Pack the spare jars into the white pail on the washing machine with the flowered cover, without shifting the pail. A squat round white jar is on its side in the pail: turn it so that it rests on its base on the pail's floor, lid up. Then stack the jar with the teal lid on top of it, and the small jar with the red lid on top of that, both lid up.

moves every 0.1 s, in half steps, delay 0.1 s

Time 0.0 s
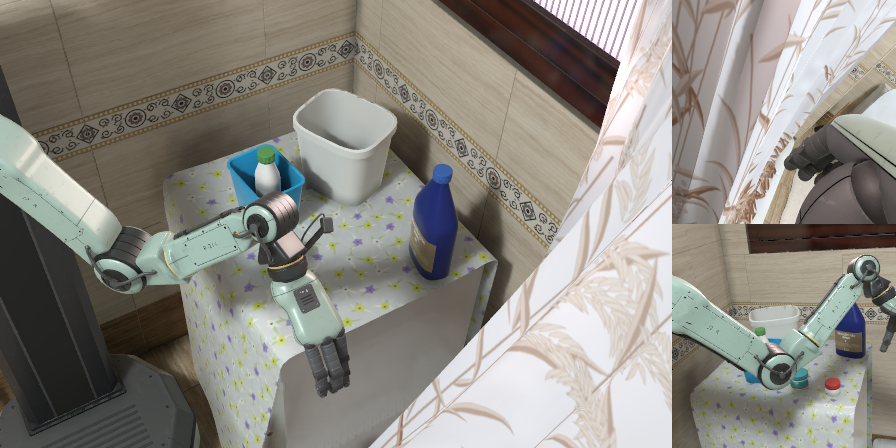C547 R502778439500600500551500414115t519487648i527625649m505626650r484626645e414769481

hold
R500498513500494500500t500503501i500496501m500496500r500496500
R500496533500488500500t500507501i500493501m500493500r500493500
R502494559500478500500t500510501i500491500m500490500r500490500
R501490582498470501500t500511500i500491500m500490500r500490500
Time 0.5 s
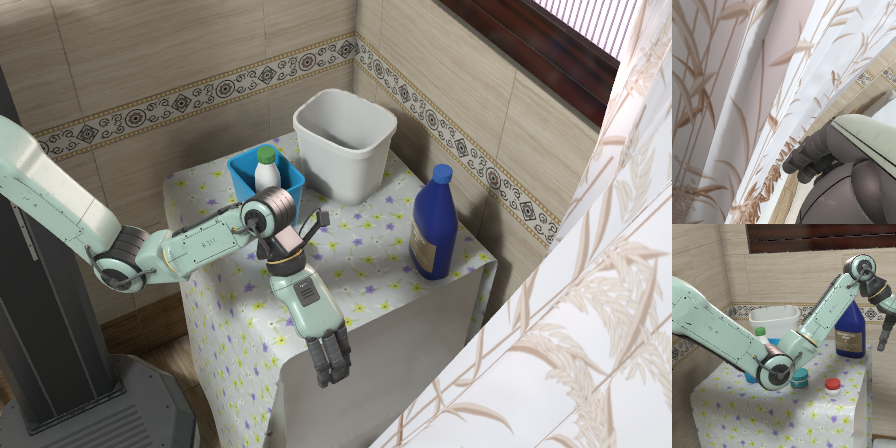C547 R502777448500600499561500421101t520496649i527616650m505617650r484617645e412771483

R501488592497466500500t500510500i500490500m500489500r500490500
R502488596500464500500t500505500i500497500m500498500r500494500
R502490596500464500500t500518501i500489501m500494500r500496500
R503488598500462500500t500502500i500499500m500498500
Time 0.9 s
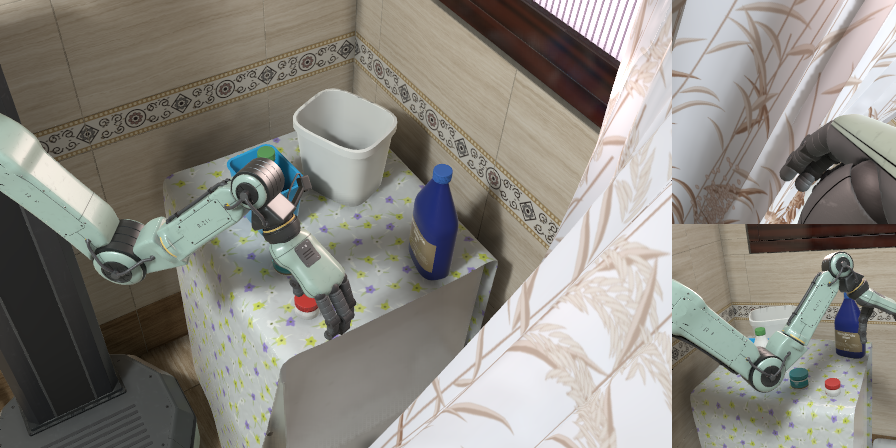C547 R502775466501600498578498438084t520506649i527608650m505610650r484609645e410774491

R502490599498462501500t500506500i500497500m500497500
R501488602498464501500t500493499i500503499
R501488602500464500500
R502488603501462502500
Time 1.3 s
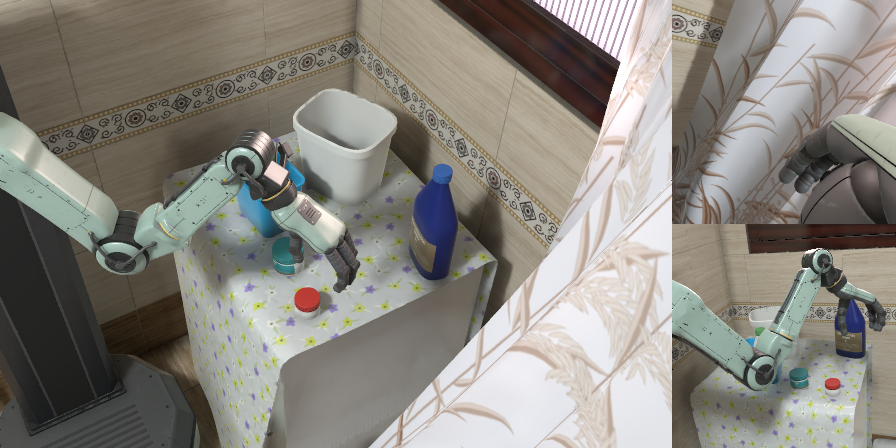C547 R502772489501600496593498463082t519507649i527607650m505608650r484608645e409775498

R502490603501464502500
R502490603500464500500
R502488603500464500500
R501488604500464500500
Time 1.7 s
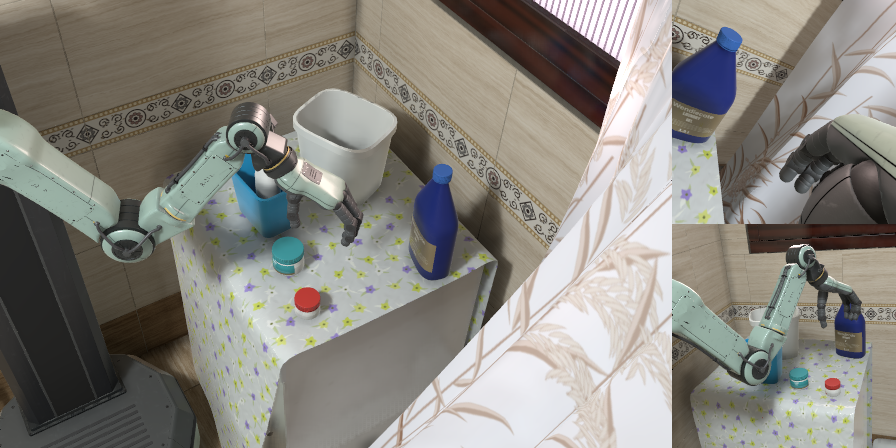C547 R502770512502600496599498490083t519505649i527607650m505608650r484608645e410774505

R502490606500464500500
R504490605500464500500
R502488603500462500500
R501488604500462500500
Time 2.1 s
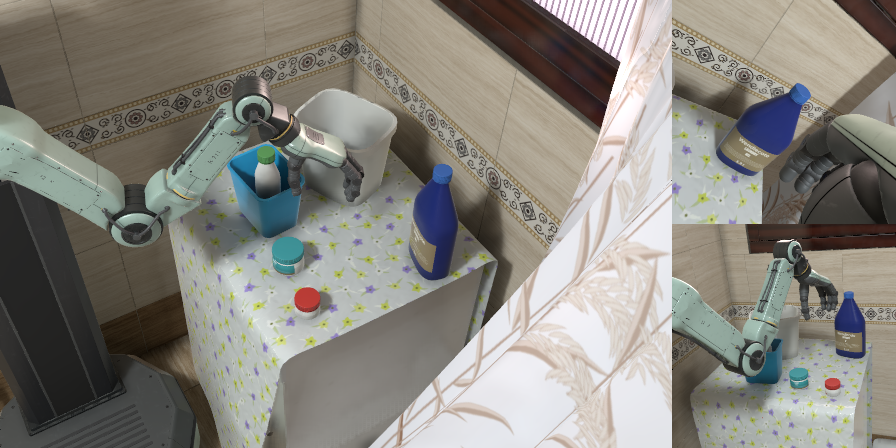C547 R502768538503600495597498522083t519505649i527607650m505608650r484608645e412771513

R501488604500464500500
R501488604500464500500
R502488603500464500500
R502490603500464500500
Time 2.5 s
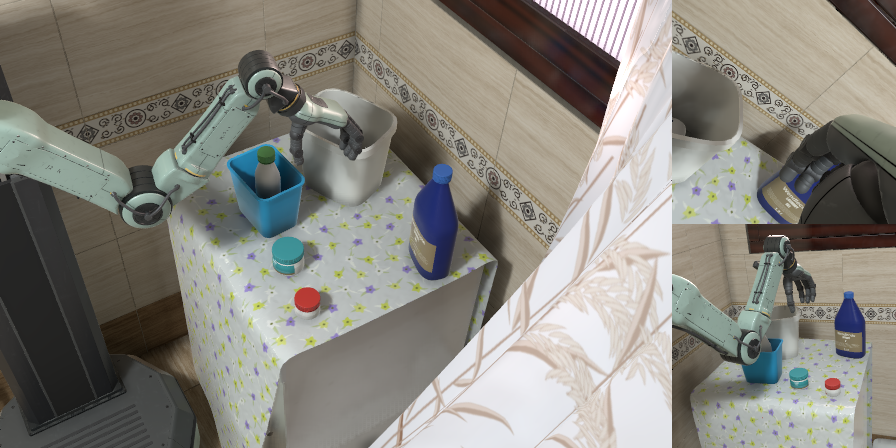C547 R502765562504600494588499548083t519505649i527607650m505608650r484608645e416766522

R504490605500464500500
R504488605500464500500
R501488602502464499500
R502490599502466499500
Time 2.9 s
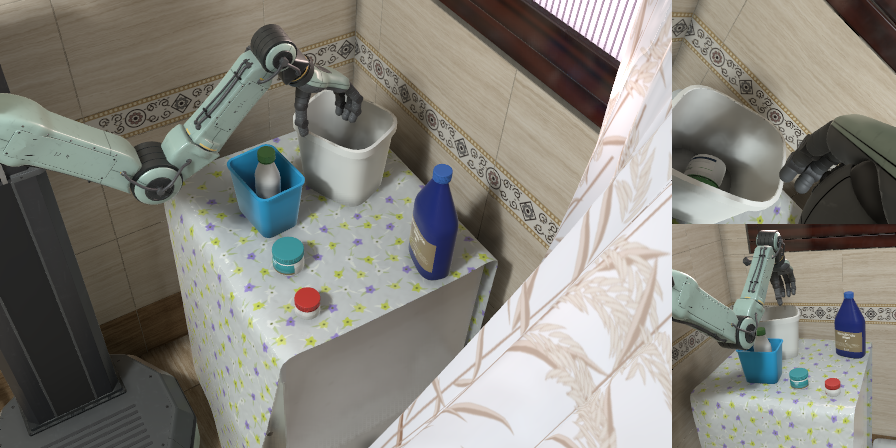C547 R502763585505600495571500571083t519505649i527608650m505608650r484608645e419758531

R502492573500470500500
R502494536500476500500
R500498507503484500500
hold
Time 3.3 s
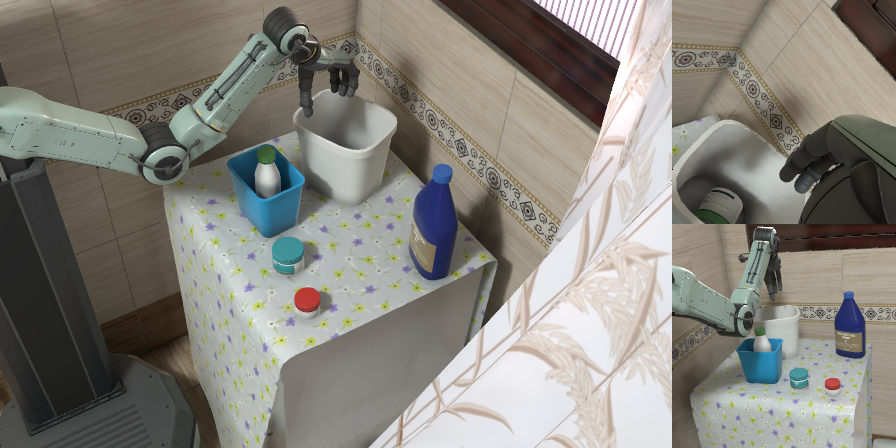C547 R502762593506600495559501581083t519505649i527608650m505608650r484608645e422753535

hold
hold
R501502502
R505512506
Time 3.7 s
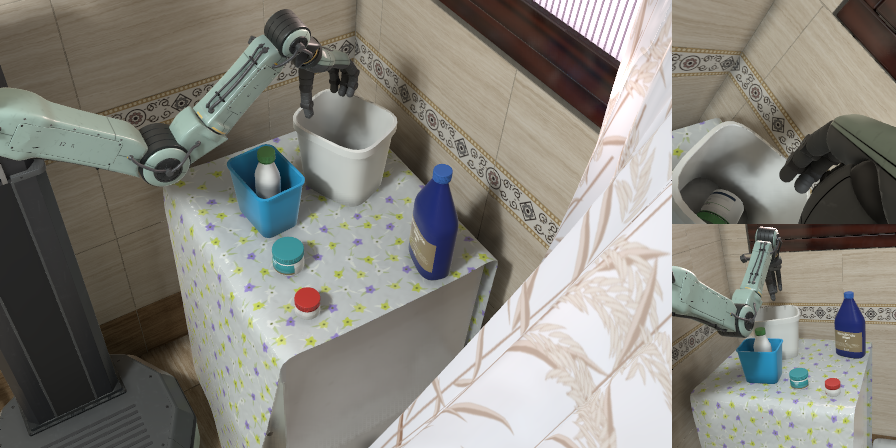C547 R502762592506600496559500581083t519505649i527608650m505608650r484608645e422753535

R510524510501500502500
R522544526502500503500
R533562540502500503500
R540572550502502503500
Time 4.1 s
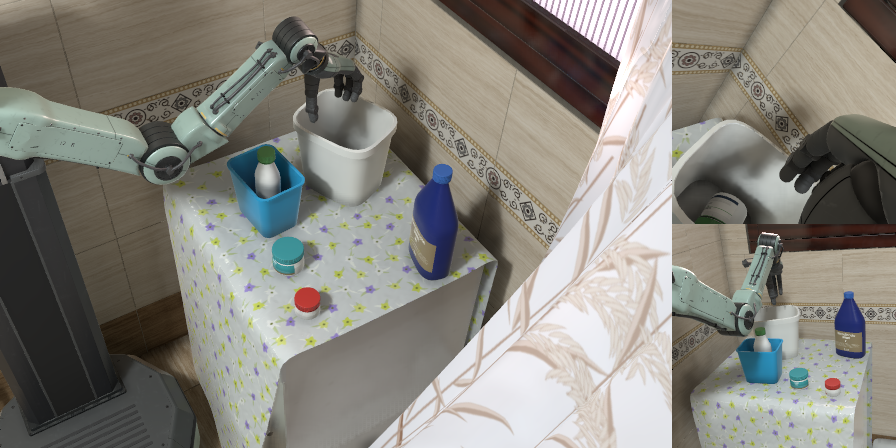C547 R506771598503600497559501581084t519505649i527608650m505608650r484608645e423752536

R543572550504502502500
R536570545504500502500
R530566537504500502500
R519556526
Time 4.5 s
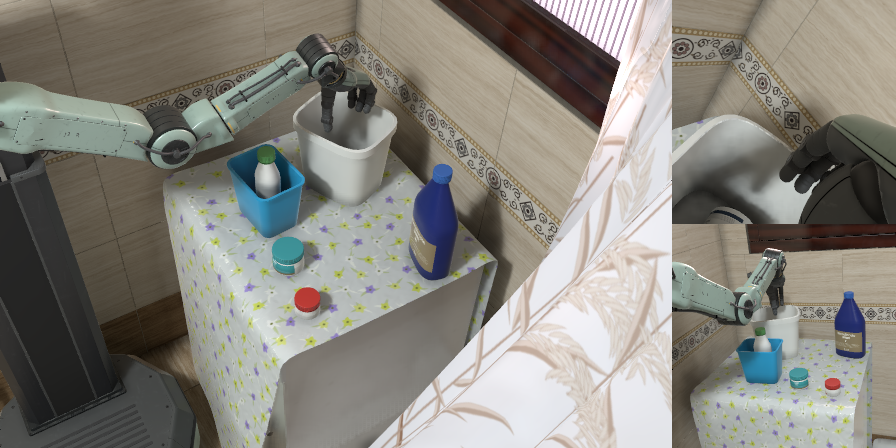C547 R515789609499600499559502581084t519505649i527608650m505608650r484608645e427744540

R510544513503500498500
R504526505
hold
hold
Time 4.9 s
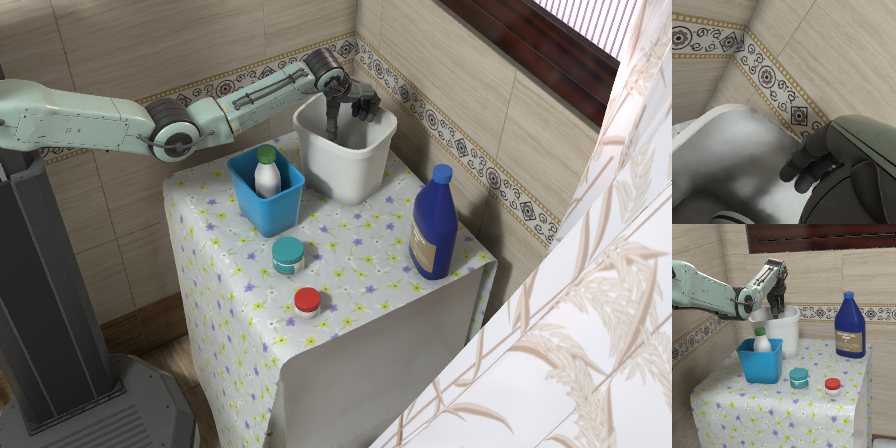C547 R516793610500600500559500581084t519505649i527608650m505608650r484608645e427743541

R499500498
R500508500e500508500
R500522500e500522500
R500536500e500536500
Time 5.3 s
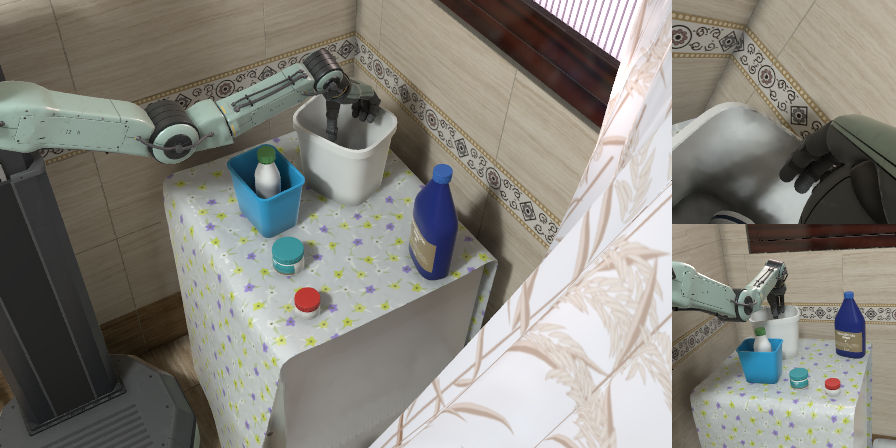C547 R516797610500600500559500581084t519505649i527608650m505608650r484608645e427745541

R500546500e500544500
R500554500e499546498
R500550500e499544498
R499542498e500542500
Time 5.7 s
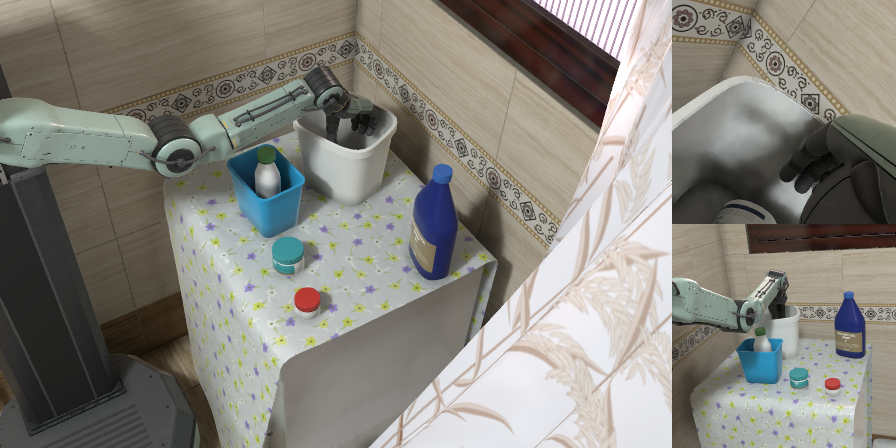C547 R516807610500600500559500581084t519505649i527608650m505608650r484608645e427755541

R499536498e500540500
R500530500e500538500
R500516500e501530502
hold
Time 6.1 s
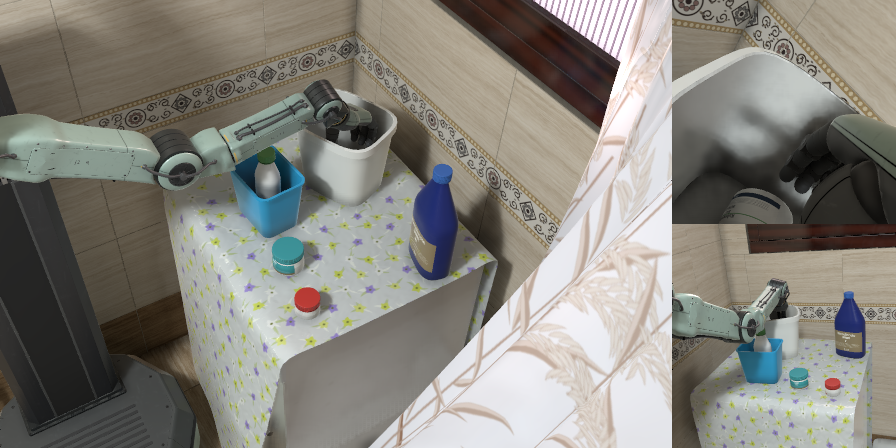C547 R516814610500600500559500581084t519505649i527608650m505608650r484608645e427763541

hold
hold
hold
R500504500
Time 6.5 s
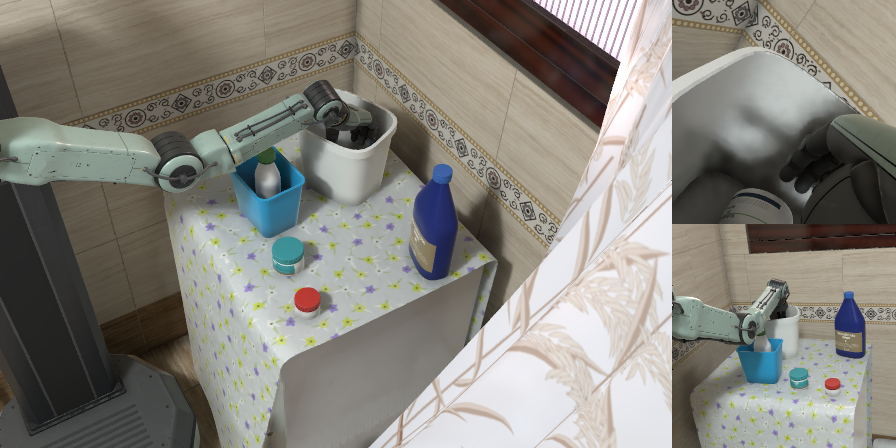C547 R516813610500600500559500581084t519505649i527608650m505608650r484608645e427763541

R500514500
R500524500
R500530500
R500530500t500502500i500498500m500498500r500498500
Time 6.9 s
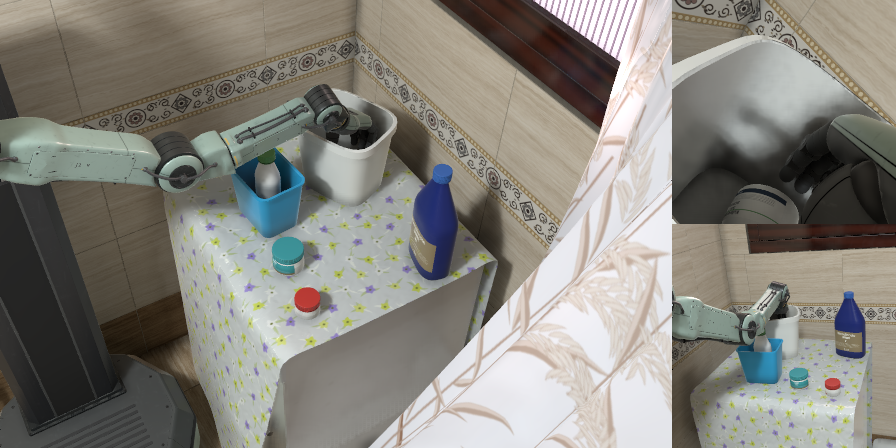C547 R516818610500600500559500581084t519505649i527608650m505608650r484608645e427763541

R500528500t500506500i500494500m500495500r500495500
R497524500t500509500i500491500m500492500r500492500
R497514500t500511500i500489500m500490500r500490500
Rt500511500i500500501m500489500r500489500
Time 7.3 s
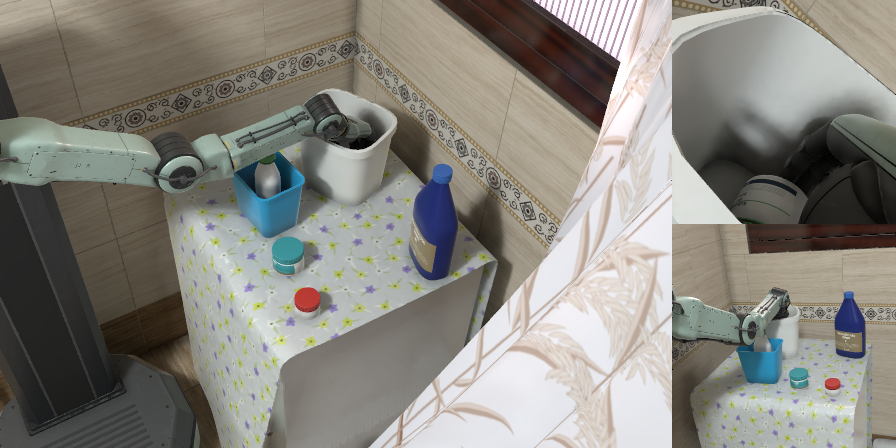C547 R516823610500600500559500581068t519513649i527599650m505600650r484600645e427764541

Rt500499500i500499500m500501500r500495500
Rt501510499i500494499m500499499r500498500
Rt501521498i500487499m500495499
Rt502528496i500484499m500491499
R500498500m500491499
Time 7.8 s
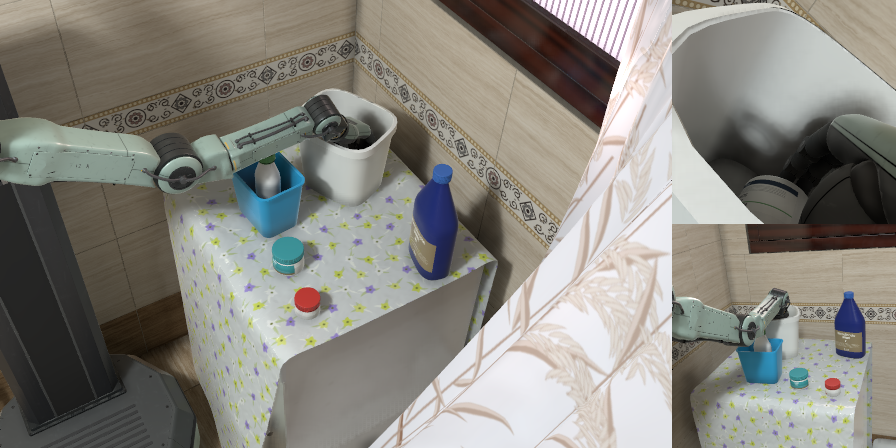C547 R515823610500600500559500581064t520516649i527599650m505600650r484595645e426764541

R500490500t502528495i499482498m500489498r500498500
R501476502
R501450502r500498500
R500424500t501528495i500481498
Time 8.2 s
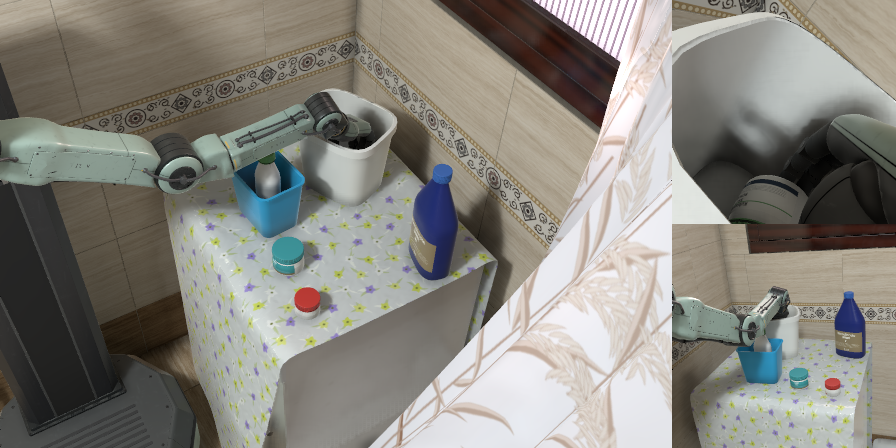C547 R516818610500600500559500581064t520516649i527599650m505599650r484593645e427764541

R499404498
R499396498r500496499
R500396500
R502396499
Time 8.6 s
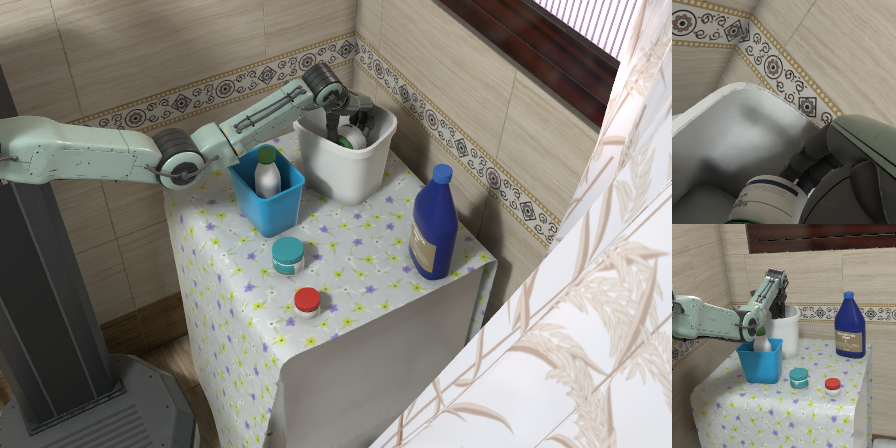C547 R515797610500600500559500581064t520516649i527599650m505599650r484592645e428760542

R500396493498498501500
R497400480494496502500
R494410459488492504500
R494424439484488505500
